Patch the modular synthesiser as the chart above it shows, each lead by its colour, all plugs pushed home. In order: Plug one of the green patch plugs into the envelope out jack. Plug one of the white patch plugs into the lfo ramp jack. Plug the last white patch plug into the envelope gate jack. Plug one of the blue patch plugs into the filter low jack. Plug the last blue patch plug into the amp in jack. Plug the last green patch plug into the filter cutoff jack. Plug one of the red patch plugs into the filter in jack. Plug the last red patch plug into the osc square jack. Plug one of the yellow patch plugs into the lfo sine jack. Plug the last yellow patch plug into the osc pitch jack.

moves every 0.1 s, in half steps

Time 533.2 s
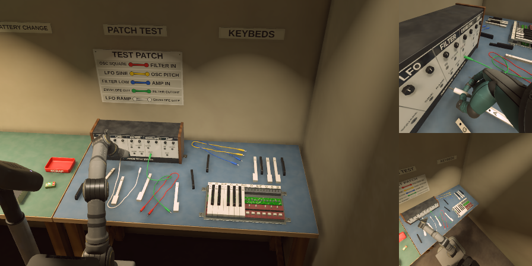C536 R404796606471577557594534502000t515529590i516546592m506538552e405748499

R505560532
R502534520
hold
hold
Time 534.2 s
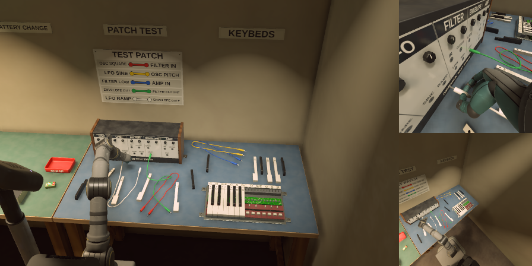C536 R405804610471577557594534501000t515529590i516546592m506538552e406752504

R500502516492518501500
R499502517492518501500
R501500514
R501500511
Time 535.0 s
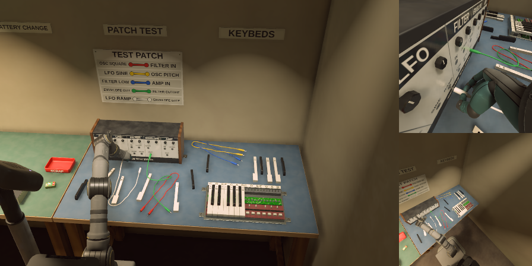C536 R405805614477580556593534490000t515529590i516546592m506538552e404758511

hold
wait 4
R503496503
R503494505
R502494510
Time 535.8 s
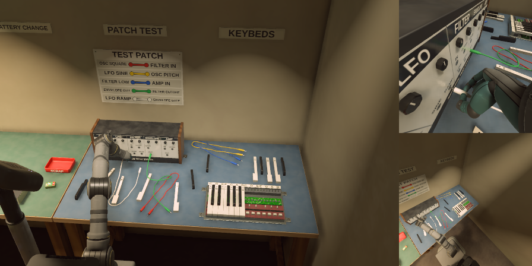C536 R405804614477580556593534490000t514529590i516546592m506538552e404758511

R501496514
R500498516t503516492i504484488
R499498517t504519489i505482485
R499498517t504521486i505480482
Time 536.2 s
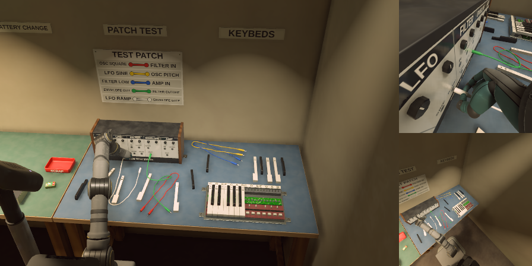C536 R405804616477580556593534489000t514529590i516546592m506538552e403760513

R501496518t505524484i506478480
R499498520t506525482i507476477
R499498517t506526480i507475475
hold
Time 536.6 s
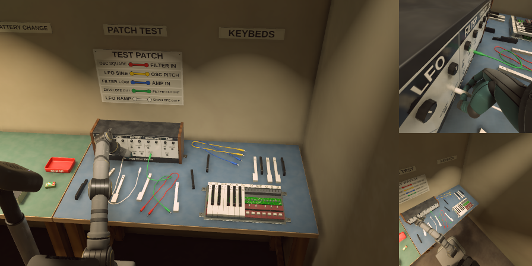C536 R405804617477580556593534489000t514530590i515546592m506538552e403763515

Rt506526479
R500498513
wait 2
R499498504t504520486i505479483
R500498497t502507496i502491495
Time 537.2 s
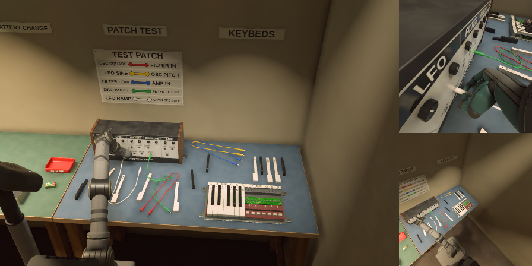C536 R405804617477580556593534489000t513531589i515547592m506538552e403763515

R498498496t500499500i500500501
R499496494t500498500i500501500
R504482483t500498500i500502500
R512464466501500498500t500498500i500502499
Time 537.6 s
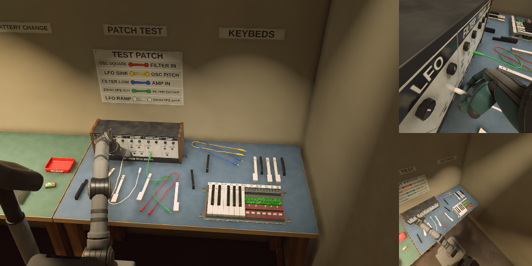C536 R405803617477579556593534490002t513529590i515549593m506538552e403761513

R529444436501500493500t500495500i499506499m500499502
R547434410503498484500t500494500i498507499m500499505
R564436390503498474500t501496501m500498506
R573450381505496465500t501498501i500502500m500499506
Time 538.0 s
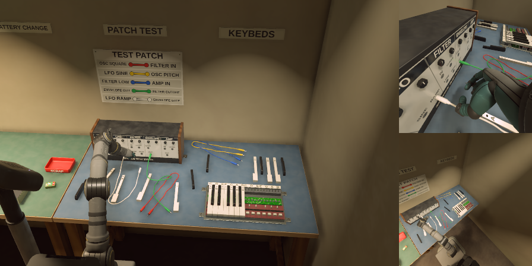C536 R411794604482580558596528491010t513524590i514555592m506537556e405749500

R571496400506498461500m500500505
R561542431506498461500m500500504
R540578473504498467500
R520588504503498474500
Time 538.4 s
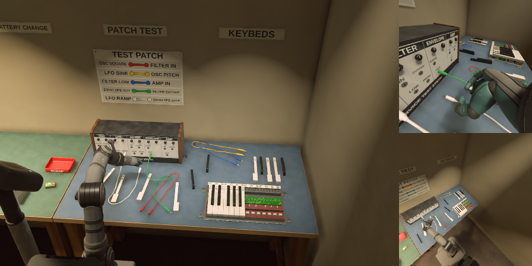C536 R422796591498580561599507493010t514523590i515556592m506536562e405742487

R507578516503498484500
R502558517
R502534510
hold
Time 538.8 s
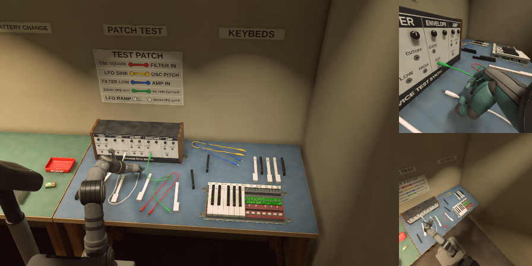C536 R423807594503579562600500494010t514523590i515556592m506536562e404744492

hold
hold
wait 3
R506504518
R512510533
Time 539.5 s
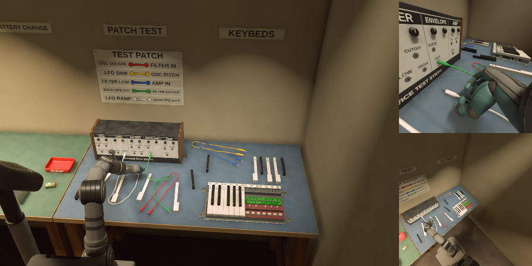C536 R423808594503579562600500494010t514523590i515556592m506536562e404744492

R514522543
R514532540
R509540528
R506540515501500498500
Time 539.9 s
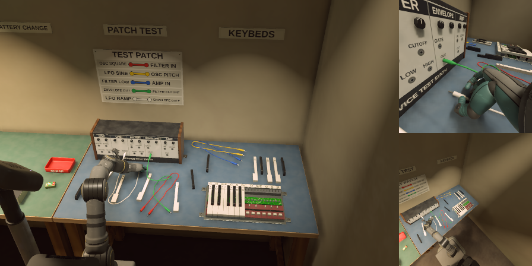C536 R425812600504579561600500494010t514523590i515556592m506536562e404748499

R503528505
R502514501
hold
R500502500
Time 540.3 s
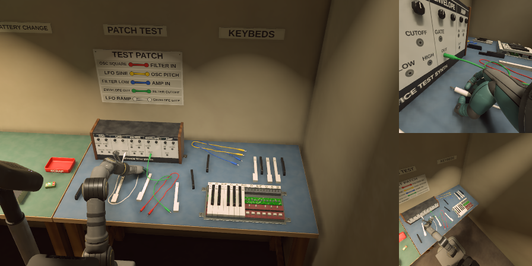C536 R425816601504579562600500494010t514523590i515556592m506536562e404749500

hold
hold
Rm499501501
Rt500505500i500495500
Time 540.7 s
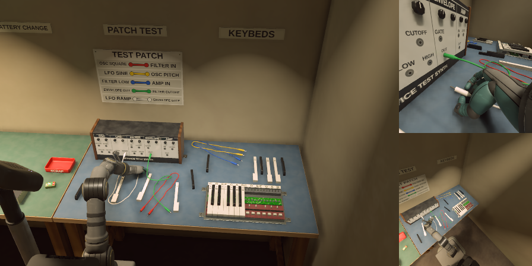C536 R425816601504579562600500494010t514523590i515556592m505536562e404749500

hold
Ri500495500
Ri501495500
Ri501494500
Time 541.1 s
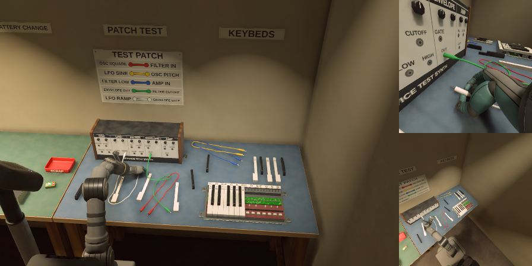C536 R425816601504579562600500494004t515528590i515551592m505537562e404749500

Rt500501500i501494500
Rt500502500i500500499
Rt500499500i500498499m501500500
Rt501511494i502488492m501500498
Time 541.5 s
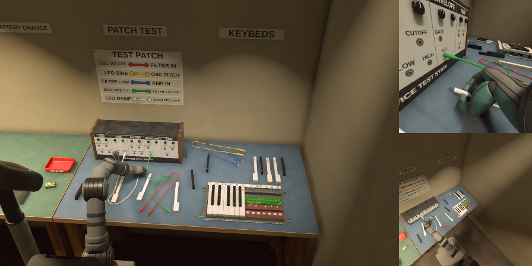C536 R425816601504579562600500494002t515529591i516549592m505537562e404749500

Rt503521486i505478484m500500497
Rt504527479i506475477
Rt504524483i506477481m500500497
Rt503521486i505480484
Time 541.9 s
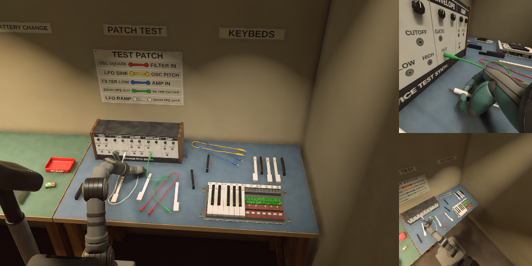C536 R425816601504579562600500494000t515529590i516546592m505537559e404749500

Ri505480484m500500497
Rt503523483i505478481
Rt504525481i506477479m500500497
Rt505527478i507475476
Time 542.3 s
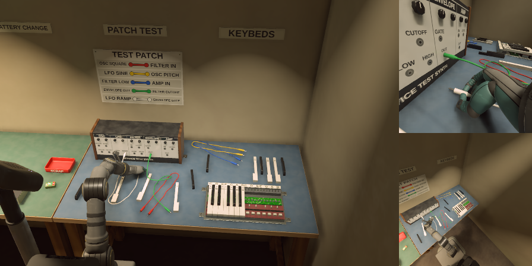C536 R425816601504579562600500494000t515530591i516546592m505537556e404749500

Rm500500498
R500490500m500500498
R500468500i507475475
R492434501497502500500t504525480i507476477m500501498
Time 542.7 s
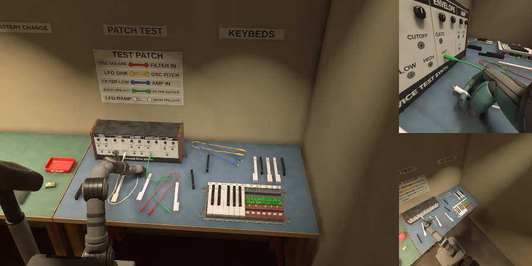C536 R425814601504579562600500494000t516531590i516546592m505537553e404749500

R478396498494502501500t503521484i506478481
R461368497493502505500t502518488i505481485m500500498
R447350496493502512500t501514491i504485489m500501498
R445342492494502523500t501516489i504483487m500500499
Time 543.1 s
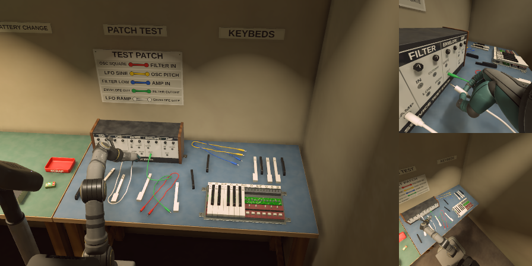C536 R419793600502581559600503492000t516530590i516546592m505538551e403746496

R450340485497502539500t502519487i505480484m500500501
R472340475508500545500t502522484i505478481
R503342461523496547500t503524481i506477478
R536350449535494539500t504526479i507475476
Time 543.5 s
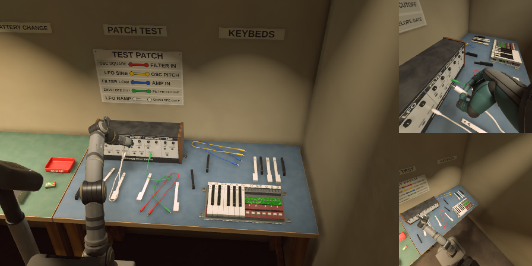C536 R414767596483576563596527494000t516530590i516546592m505538552e405744492

R569360440540494527500
R593408452t503525480i506476477
R609478480506498502500t502522484i505478481m500500499
R601554515481500498500t502518488i505481485m500501498
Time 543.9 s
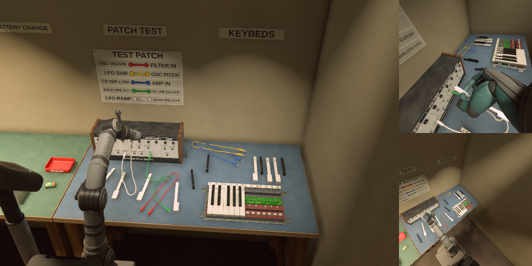C536 R426752589475564572593536500000t515530590i516546592m505538552e408740480

R573610544464500497500t501514491i504484489
R540640558463500498500t501512492i503486490m500501500e529538591
R512652564472500500500m500499501
R501646562484500500500
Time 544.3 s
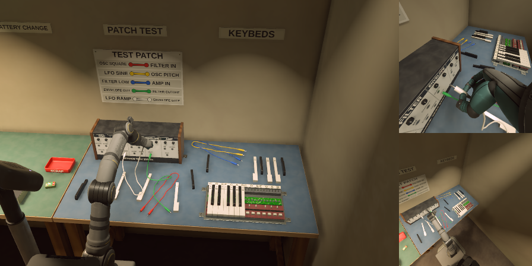C536 R435775598476578558594534493000t515530590i516546592m505538551e412745493

R497630557
R497604549t501515492i503485490m500500501
R500576538t502518489i504483487
R501548527
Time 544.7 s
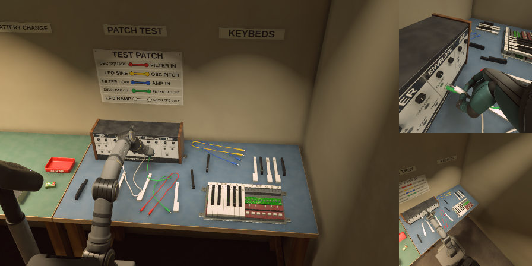C536 R435792606476579557594534493000t515529590i516545592m505538552e413750501

Rt501513493i503487491
hold
hold
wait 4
R501506506
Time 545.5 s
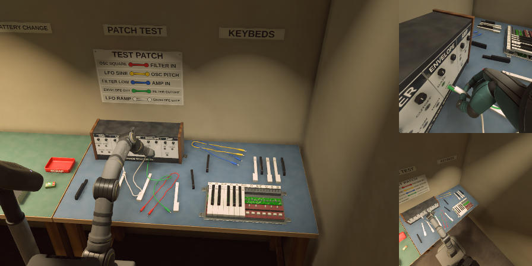C536 R435794608476579557594534493000t515529590i516545592m505538552e413751502

R498512512
R498512519
R499508520
R500502516
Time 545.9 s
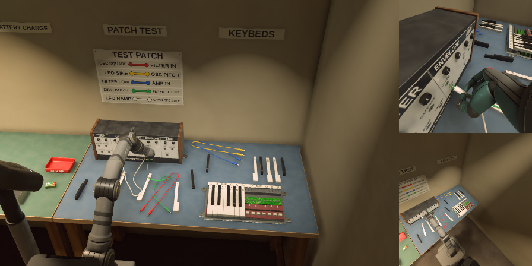C536 R434796610476579557594534493000t515529590i516545592m505538552e413753505

R501500511
R501498508
R502498507
hold
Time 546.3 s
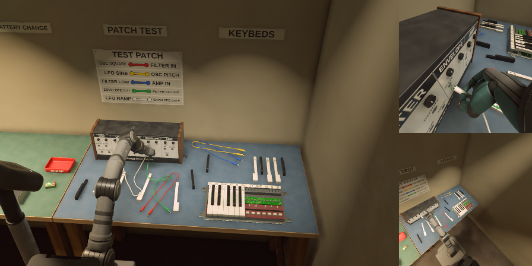C536 R435796612476579557594534493000t515529590i516545592m505538552e413754506

hold
hold
hold
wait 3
R502496501
